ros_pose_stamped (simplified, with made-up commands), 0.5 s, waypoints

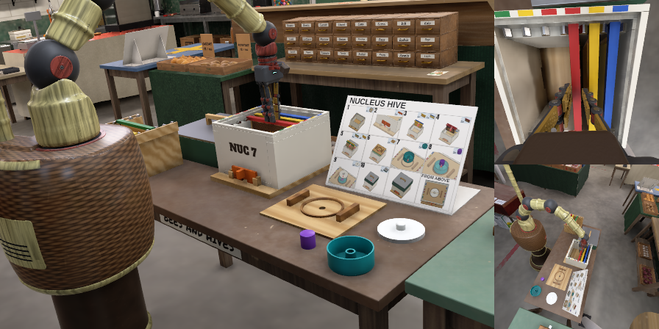R 715 -209 207, 0 0 -100, 97 -26 0, 24. Base. Camera -771 -1105 676, 77 53 -35, 53 -84 -12
pose: {position: {x: 0.7154, y: -0.2095, z: 0.2069}, orientation: {x: 0.793, y: 0.610, z: -0.002, w: 0.001}}
gripper: {position: 0.0236}
base: {forward: 0.0000, left: 0.0000, turn_left: 0.000}

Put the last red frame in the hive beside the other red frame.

pose: {position: {x: 0.6858, y: -0.1324, z: 0.2615}, orientation: {x: 0.793, y: 0.609, z: -0.002, w: 0.000}}
base: {forward: -0.0001, left: -0.0001, turn_left: 0.000}
